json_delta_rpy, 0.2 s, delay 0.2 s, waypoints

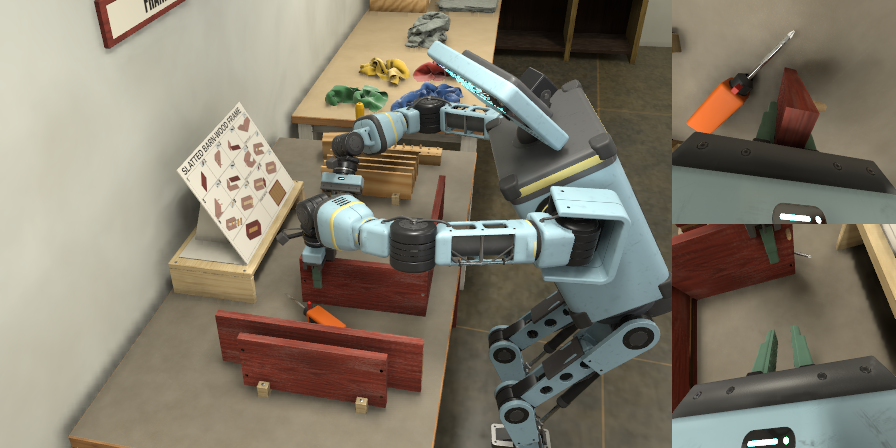R 598 -98 128, 10 67 -74, 99 -14 1, 20. L 629 107 71, 0 0 -100, -14 -99 0, 19. Base. Camera 431 1433 1117, 9 -83 -55, -100 -9 -3

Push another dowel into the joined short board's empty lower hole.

{"right": {"position": {"x": -57.7, "y": -140.1, "z": 7.8}, "rotation": {"roll": -17.6, "pitch": 2.9, "yaw": -0.3}}, "left": {"position": {"x": -0.6, "y": 1.0, "z": 0.0}, "rotation": {"roll": -0.9, "pitch": -0.2, "yaw": -0.4}, "grip": 0.00}, "base": {"forward": 0.2, "left": 0.0, "turn_left": 0.0}}
